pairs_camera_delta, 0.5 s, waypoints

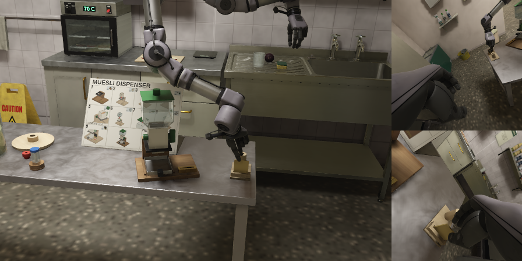R 161 94 1477, 32 87 37, 7 -41 91, 22, tips 15 28 125, 22 65 125, 5 66 125, -11 40 66, -27 38 59. L 459 -406 1854, -4 93 37, -20 -37 91, 39, tips 15 -20 124, 23 -74 125, 5 -74 125, -11 -40 66, -27 -38 60. Base. Camera 756, 3 -92 -39

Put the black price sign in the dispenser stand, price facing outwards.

R: position x=+10 y=+29 z=+13 rotation rx=+0.1 ry=+0.0 rz=+0.0 grip=+1 thumb thumb_x=+0 thumb_y=+0 thumb_z=+0 index index_x=+0 index_y=+0 index_z=+0 middle middle_x=+0 middle_y=+0 middle_z=+0 ring ring_x=+0 ring_y=+0 ring_z=+0 little little_x=+0 little_y=+0 little_z=+0 | L: position x=+0 y=+0 z=+0 grip=+1 thumb thumb_x=+0 thumb_y=+0 thumb_z=+0 index index_x=+0 index_y=+0 index_z=+0 middle middle_x=+0 middle_y=+0 middle_z=-1 ring ring_x=+0 ring_y=+0 ring_z=+0 little little_x=+0 little_y=+0 little_z=+0 | base forward=+0 left=+0 turn_left=+0.0
